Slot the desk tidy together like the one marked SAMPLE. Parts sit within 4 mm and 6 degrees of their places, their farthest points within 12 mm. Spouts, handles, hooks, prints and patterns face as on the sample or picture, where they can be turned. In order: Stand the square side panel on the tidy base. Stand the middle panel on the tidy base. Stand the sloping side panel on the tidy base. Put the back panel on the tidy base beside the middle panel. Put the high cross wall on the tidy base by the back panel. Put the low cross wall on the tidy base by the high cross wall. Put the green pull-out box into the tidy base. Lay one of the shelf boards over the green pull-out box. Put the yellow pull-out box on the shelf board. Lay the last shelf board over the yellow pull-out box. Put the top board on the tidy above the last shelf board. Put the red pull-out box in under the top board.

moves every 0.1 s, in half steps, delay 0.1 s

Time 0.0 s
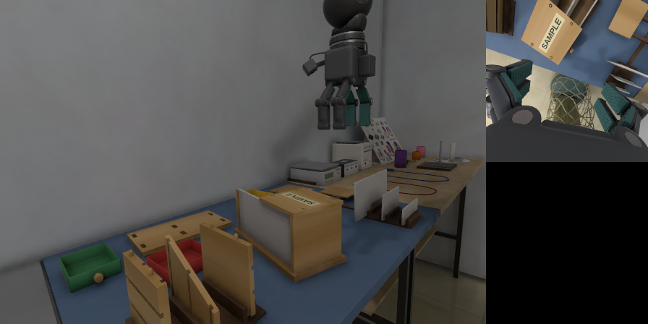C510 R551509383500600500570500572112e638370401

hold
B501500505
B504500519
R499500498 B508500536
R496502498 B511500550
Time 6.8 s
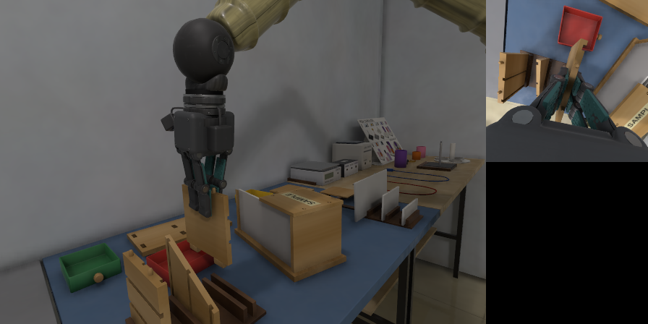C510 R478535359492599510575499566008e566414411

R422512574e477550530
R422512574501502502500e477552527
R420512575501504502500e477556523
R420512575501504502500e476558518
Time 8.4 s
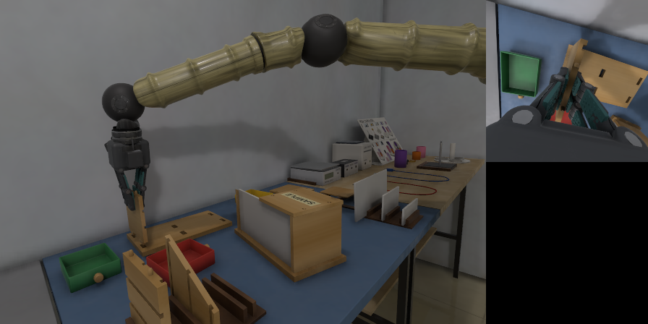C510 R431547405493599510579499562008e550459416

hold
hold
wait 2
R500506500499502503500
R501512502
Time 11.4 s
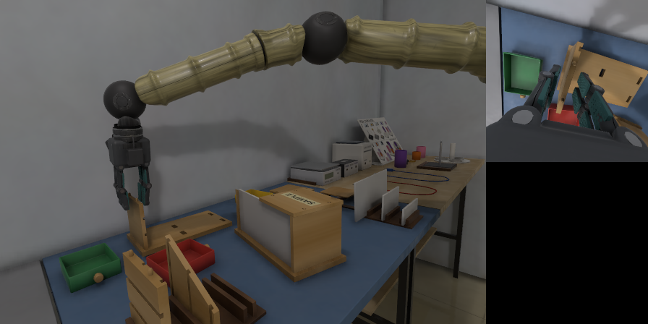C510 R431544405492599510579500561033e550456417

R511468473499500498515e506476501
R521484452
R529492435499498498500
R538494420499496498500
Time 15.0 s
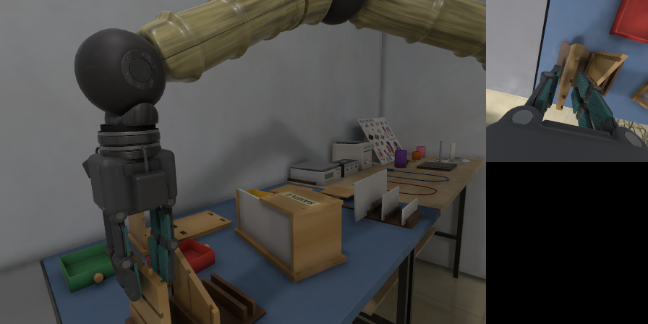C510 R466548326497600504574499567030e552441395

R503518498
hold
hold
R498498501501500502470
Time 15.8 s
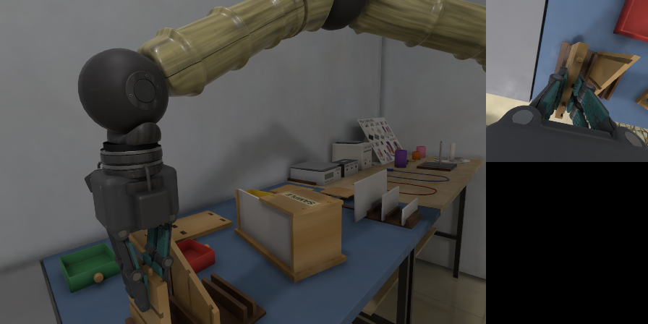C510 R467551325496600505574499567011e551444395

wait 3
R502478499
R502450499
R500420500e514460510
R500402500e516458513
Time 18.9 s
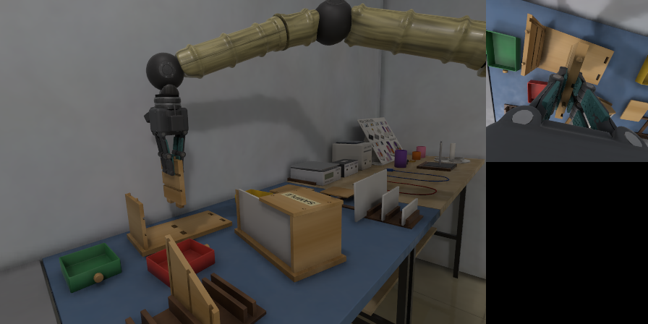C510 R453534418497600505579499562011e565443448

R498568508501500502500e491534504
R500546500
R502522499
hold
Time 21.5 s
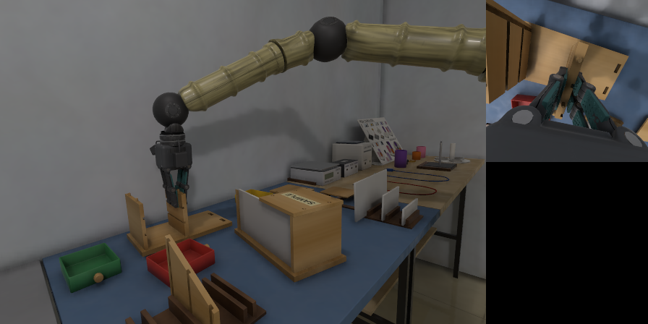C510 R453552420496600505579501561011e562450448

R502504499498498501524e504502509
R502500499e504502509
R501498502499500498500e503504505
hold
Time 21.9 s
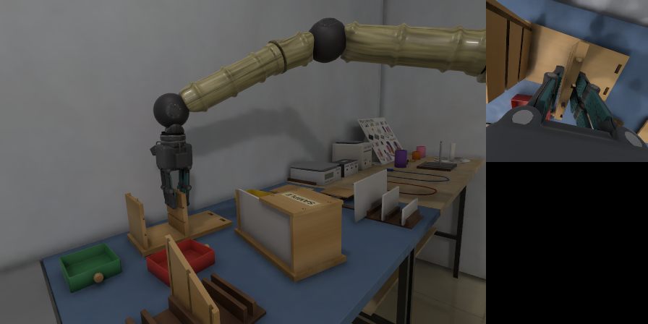C510 R453552420495600504579501561034e563450449

R500496500500500500500
R499478498
R500456500
R501434497
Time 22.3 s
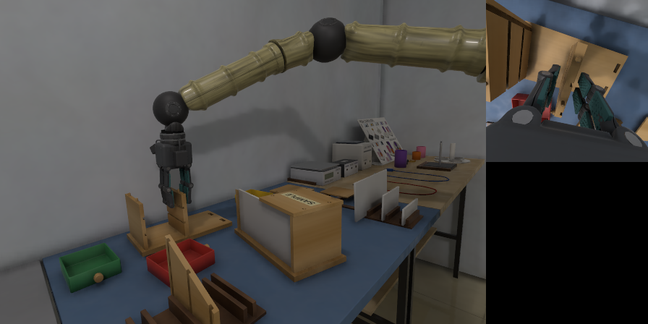C510 R453550420496600504579501561035e563449449

R503424493e513462501
R506436484
R510458472500500500510
R516478448500498500500
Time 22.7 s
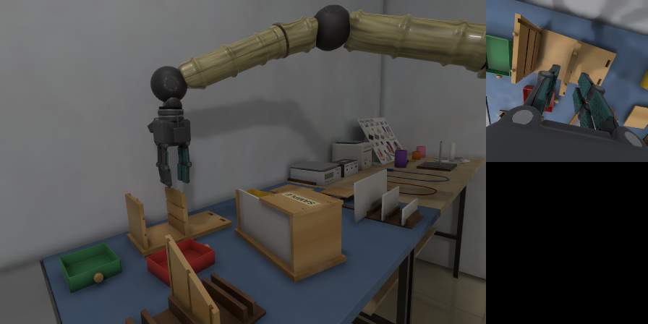C510 R453535418495600504579501561035e566441449

R521492431
R528502412502498499500e494482473
R531506402502498499500e492482467
R532508397500496500500e492482462
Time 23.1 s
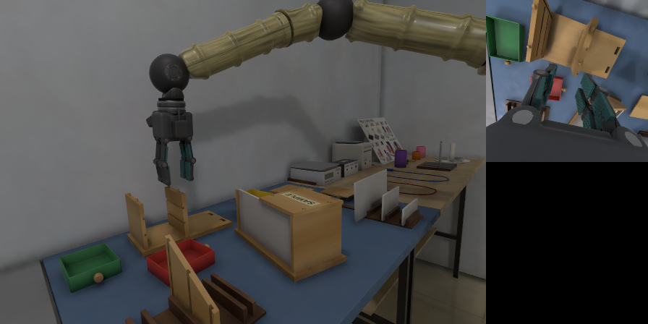C510 R459533401495600505578501562045e565434442

R534508396e489482459
R534506396500498500500e489484455
R532506397500496500500e488484450
R534508396e487488448
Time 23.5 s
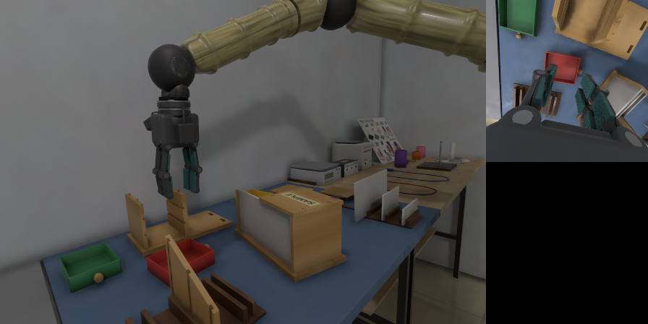C510 R466535378495600505577501564045e563430432

R532508397500498500500e486490447
R532508397500496500500e487492444
R532508400e488492443
R530508405500498500500e489496445
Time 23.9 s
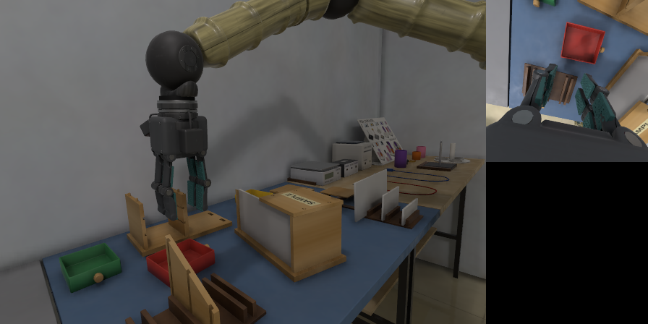C510 R472536357495600506575500566045e561428422

R527510415500498500500e490500449
R522522435
R514534457500498500500
R508540476
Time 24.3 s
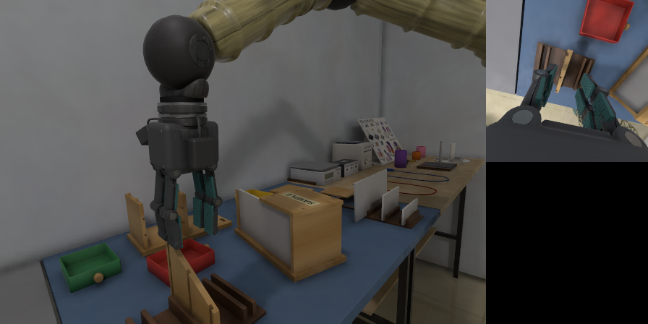C510 R478540338494600506574500567045e558429409

R504536488
R502522496
hold
hold
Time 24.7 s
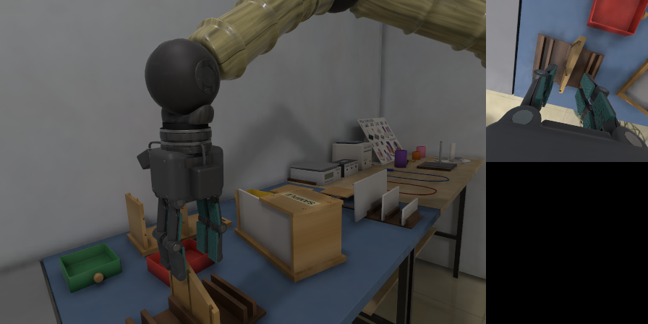C510 R479547335494600506574500567045e556431407

hold
hold
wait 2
R500516500499500498489e493516504
R500534500499500498482e489528505
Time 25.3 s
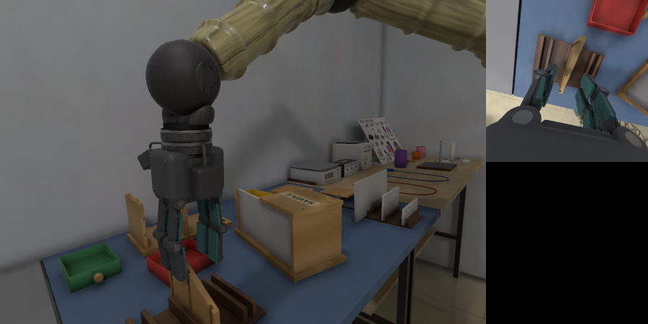C510 R479547336494600506574500567045e556433407

R500550500e488530496
R500552500e487530492
R501544497e488528493
R501534497
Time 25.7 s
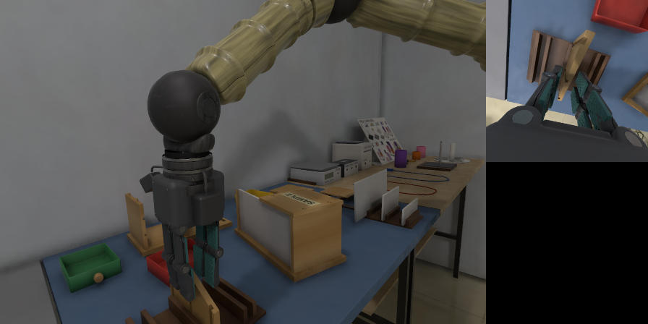C510 R479556336495600506574500567027e554438407

R500518500
hold
hold
R500500500500500500473
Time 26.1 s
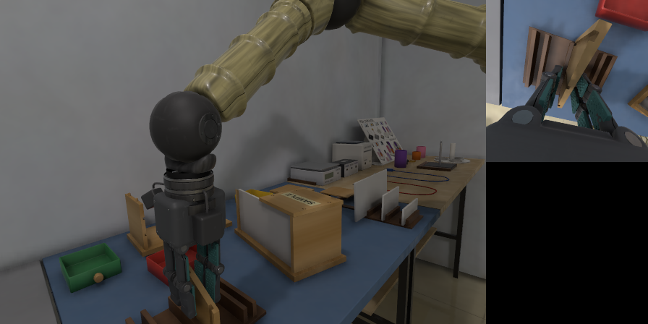C510 R479561335495600506574500567027e553440406

hold
hold
hold
hold
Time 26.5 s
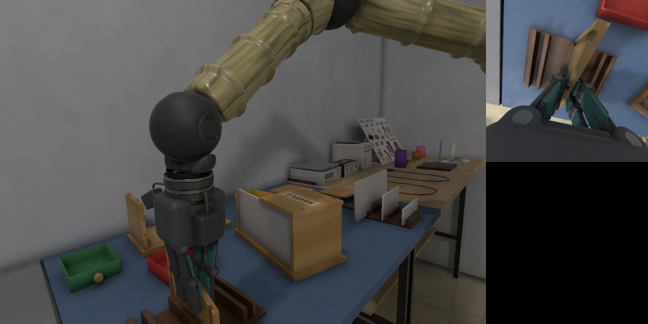C510 R479561335495600505574500567008e553440406

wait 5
R500476500
R500452500
R500428500e516462509
R501422502e518460512
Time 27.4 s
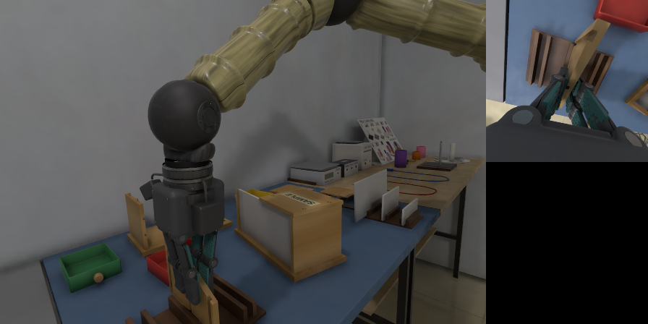C510 R479554335495600506574500567008e555435407

R498434508e516466516
R499456520e512478521
R501482540500502500500e511486531
R501500562e512492543
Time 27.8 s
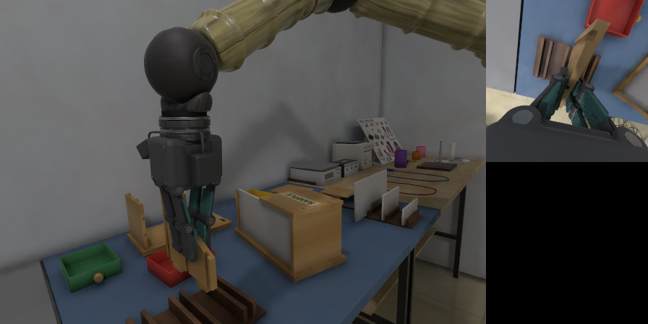C510 R479542338495600505574500567008e557430410

R499508585e513498559
R497512600500502500500e518500570
R498514609e520502573
R498512609500502500500e522502572
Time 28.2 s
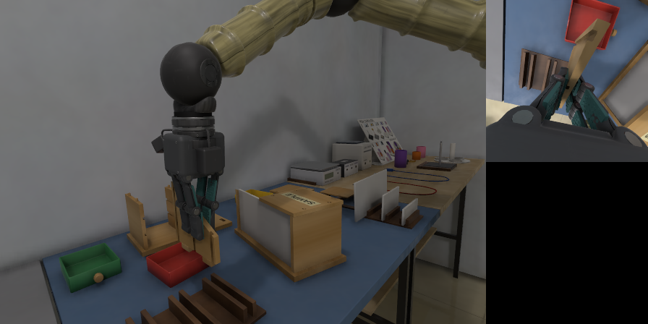C510 R479544358495600505575500566008e562429427

R498512609500504500500e522502569
R497512608e523506567
R497512608e524508565
R497512608500502500500e525508563
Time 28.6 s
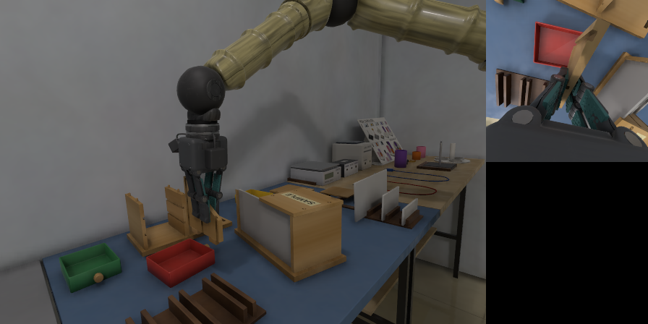C510 R478547382495600505576501565008e567430442

R499512607500504500500e526510560
R500512608e527512559
R498512609e526516557
R497512608500502500500e528516556
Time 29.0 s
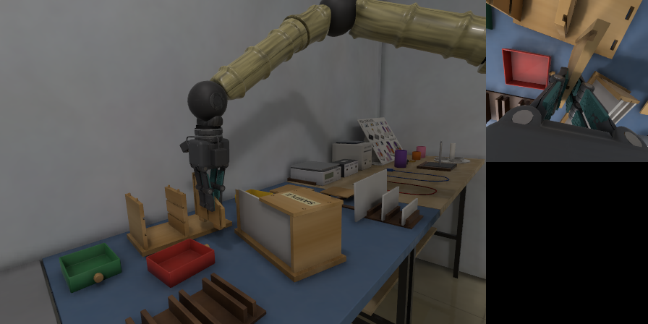C510 R478549407495600505577501563008e573433456

R498512609501504502500e529516555
R496512606e526520550
R498512590502502499500e522518540
R500514572
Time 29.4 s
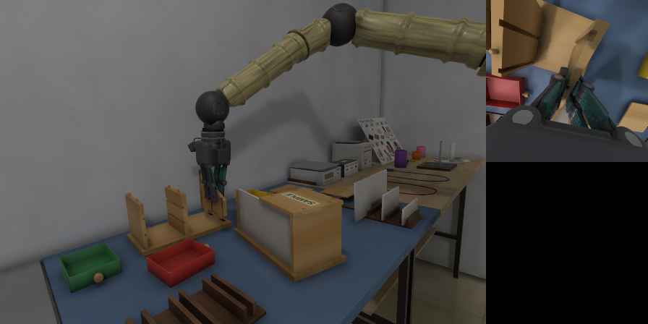C510 R477552428494600505578501562008e578436465

R499518546
R499524524
R498516508
R500506500
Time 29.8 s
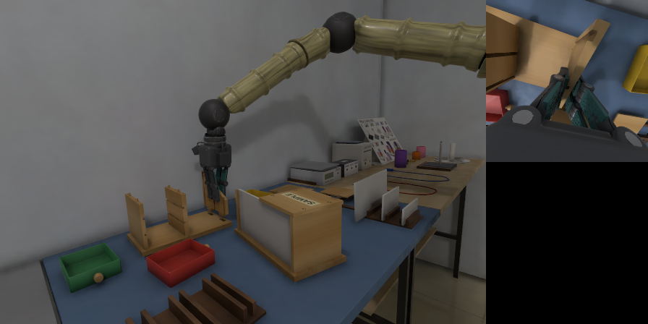C510 R477557439495600505579500562008e579440469

hold
hold
hold
hold
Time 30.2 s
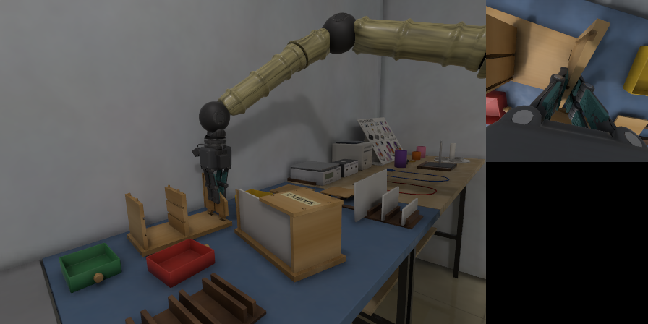C510 R477557439495600505579500562008e579440469

R500498500
hold
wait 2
R502506499499502503500
R501512497
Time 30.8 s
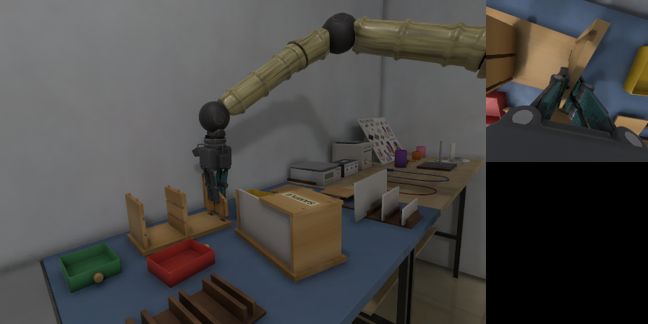C510 R477557439495600505579501562008e579440469

R500514500
R500514500
R500516500e498514504
R502524499
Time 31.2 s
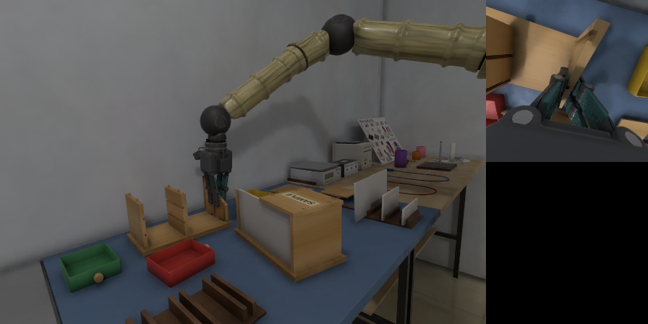C510 R477560439494600505579501561008e579441469

R500532500
R500532500
R502528499
hold
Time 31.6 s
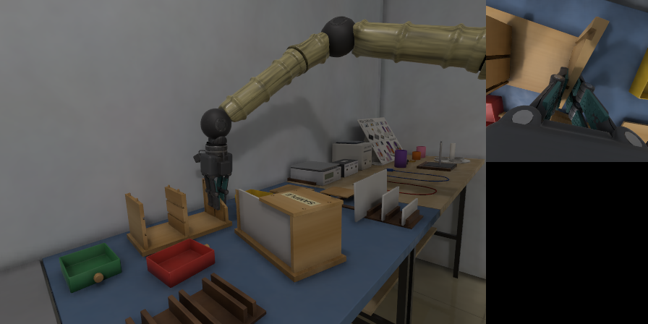C510 R477562439494600506579502561008e578443469

hold
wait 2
R502526499497500499500
R502524499
R502512499
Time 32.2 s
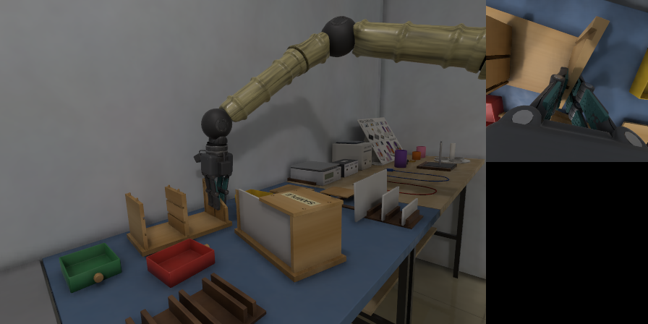C510 R477562439493600505579502561008e578443469

R502502499497500499524
R502500499
hold
R500498500
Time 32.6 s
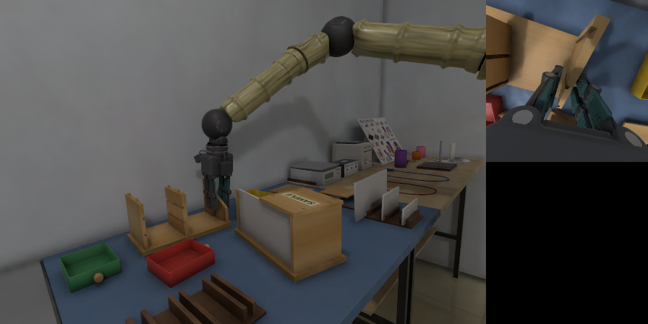C510 R478562439493600505579503561033e579442470

R500494500
R500476500e504492502
R500454500e512480504
R500434500e517468503
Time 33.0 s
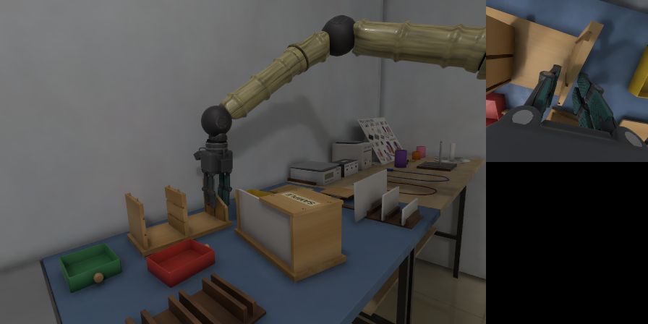C510 R477557439493600504579503561032e580440470

R503426498e519464504
R511436495500492500500e523468509
R526460495499482498508
R544476494497470499500
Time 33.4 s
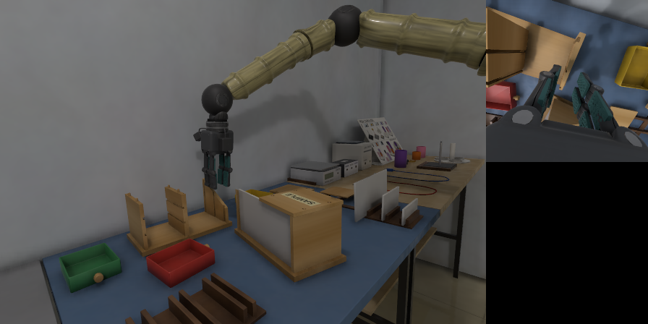C510 R480544439493600504575503566034e586433473

R565488490496456501500
R582490486492444503500e565498562
R593492484492438503500e575506570
R597494486493434504500e579508568
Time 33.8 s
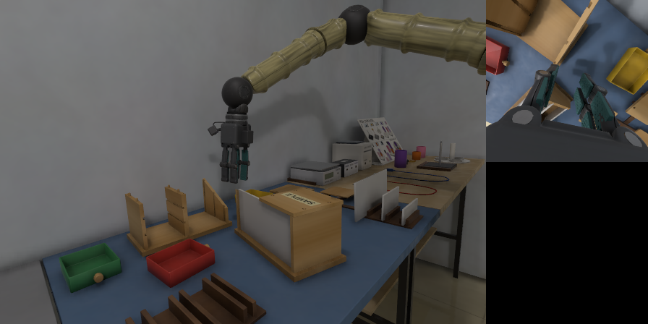C510 R495542436491600497549507587040e596431481

R597492483493434504500e581510564
R597490483493434507500e583516563
R597490483494434509500e585520559
R597492486494434509500e585524556
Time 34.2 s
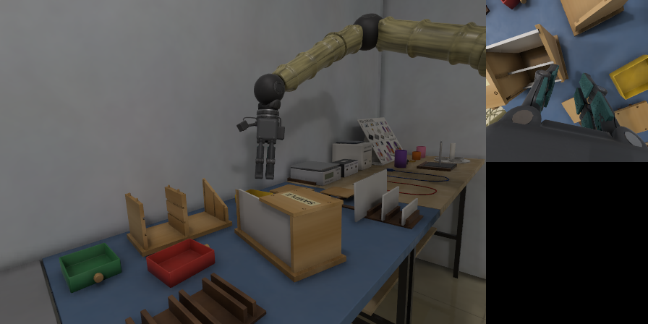C510 R516540433489599488500512599040e613433495

R598494485495434511500e586528553
R597492483494436513500e588530549
R597492483494436513500e590532545
R595492484496436515500e590538541
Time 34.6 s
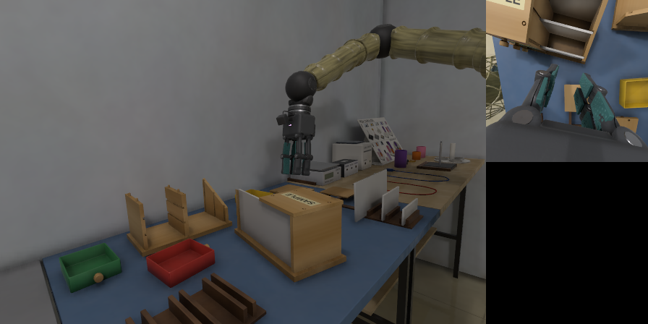C510 R540538429487597478446512584040e638440509

R593492484495438518500
R582494486496446515500
R564498491498458511500
R540512492498472508500
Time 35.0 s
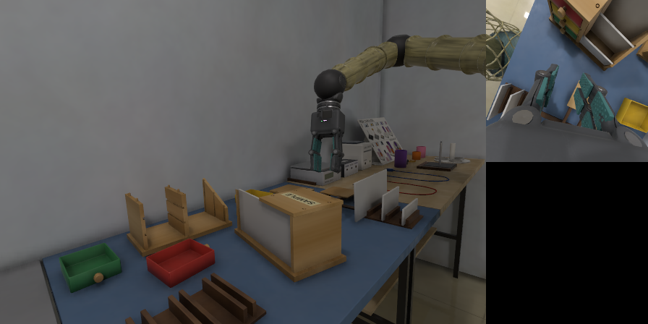C510 R558536426486594470417505555040e655447515

R523524494498484504500
R511518498
hold
hold
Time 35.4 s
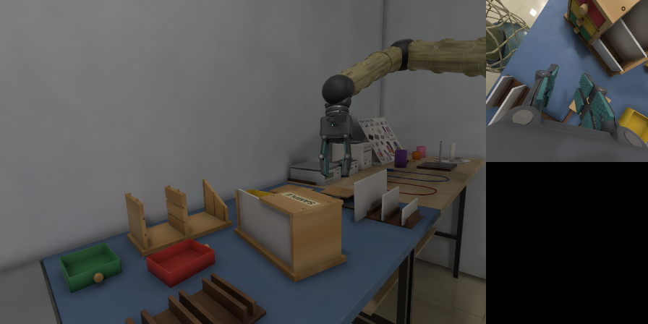C510 R561540426486594468413504549040e658449516

hold
hold
B500500499
B498500490
B495500475
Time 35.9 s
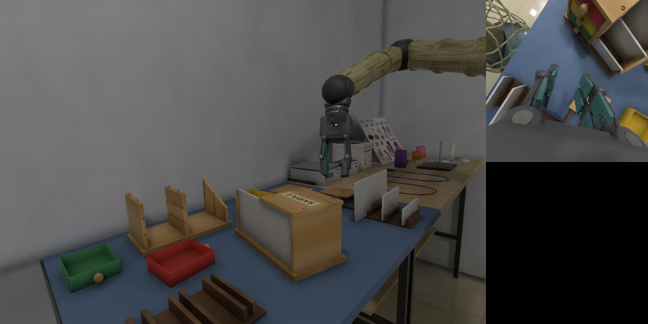C510 R561539426486594468413504549040e658449516

R504498499501500502500 B493500458
B491501444
R503500501 B489501438
B489501437
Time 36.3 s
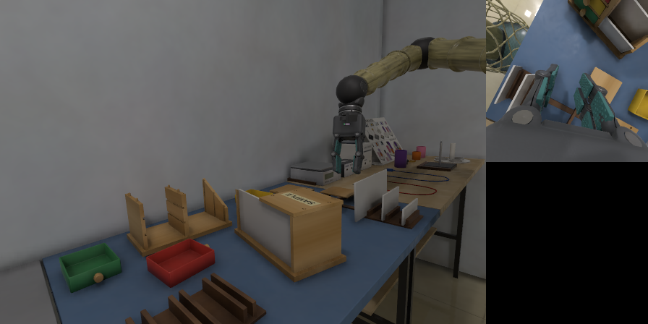C510 R579540438482594471421503561040e692449513

B490501442
B491500453
B494500469
R496500498 B497500486
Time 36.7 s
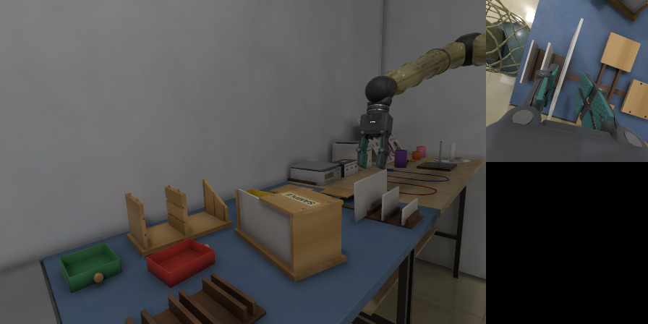C510 R599540448477594474431503572040e717449507

hold
hold
R499500498
hold
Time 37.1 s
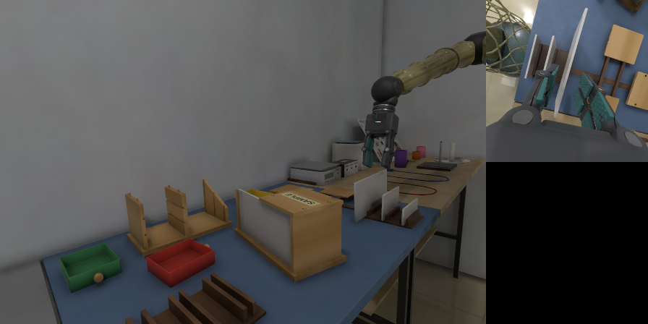C510 R602540449477594475432503574040e722449505

hold
R502518499499500498490
R506536498497500499482
R504548499
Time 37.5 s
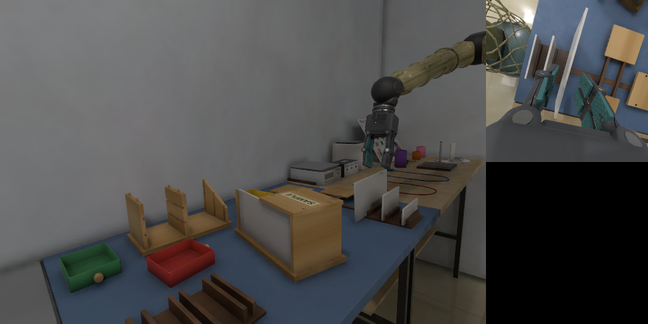C510 R602542449478594474432504574031e721450506

R503552501
R500546500e484522506
R499534498e489518505
R501520497e495510503
